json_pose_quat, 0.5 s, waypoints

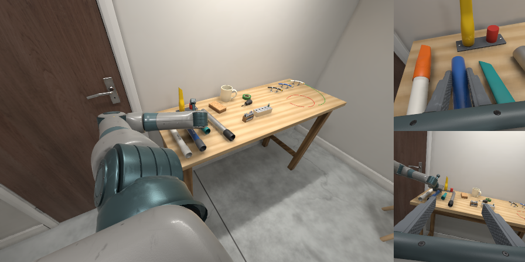R 605 0 1105, -9 99 -8, 100 10 2, 98. L 351 777 851, 3 83 -56, 100 -3 0, 31. Camera 92 78 1396, 34 68 -65, 90 -44 0
{"right": {"position": [0.605, 0.000, 1.105], "rotation": [0.496, -0.488, -0.550, -0.462], "gripper": 0.098}, "left": {"position": [0.351, 0.777, 0.851], "rotation": [0.326, -0.634, -0.615, -0.338], "gripper": 0.031}}

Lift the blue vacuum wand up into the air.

{"right": {"position": [0.594, 0.070, 1.102], "rotation": [0.528, -0.518, -0.566, -0.364], "gripper": 0.062}, "left": {"position": [0.388, 0.717, 0.913], "rotation": [0.257, -0.592, -0.671, -0.365], "gripper": 0.000}}
